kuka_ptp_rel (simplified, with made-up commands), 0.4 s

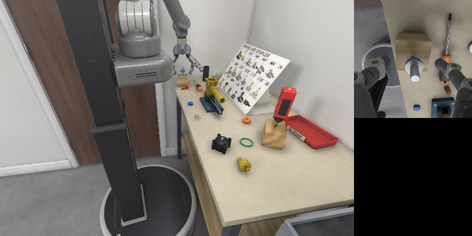R joints -78 43 -27 111 22 38 36, 350 413 920, 2 -1 -100, 96 -26 3, 82, tips 0 -54 176, 30 124 157, 0 51 178, -30 125 157. Torso joints 860. Base. Camera 2 -681 1295, 23 81 -54, 96 -28 -1

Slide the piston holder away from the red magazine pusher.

PTP_REL {A1 2.53, A2 4.31, A3 3.18, A4 -1.11, A5 3.38, A6 -4.28, A7 -0.64}
